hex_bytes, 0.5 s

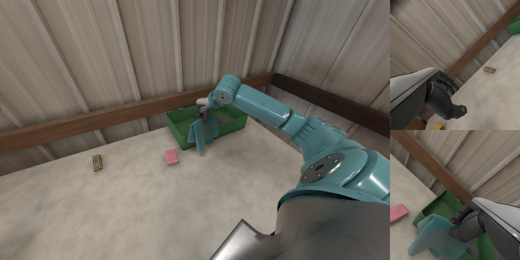R 33 390 536, -3 100 6, -46 -7 89, 4, tips 9 40 123, 21 57 125, 5 62 126. L -512 389 125, -15 93 34, 35 37 -86, 39, tips 15 -20 124, 21 -74 125, 4 -74 125. Base. Head -42 40. Camera 582, 0 64 77, 100 0 0

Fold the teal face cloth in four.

8008017F4800800800FFF8008008008008008008008008008027FB7EF800800800972800800800800800800800800800800800800800800
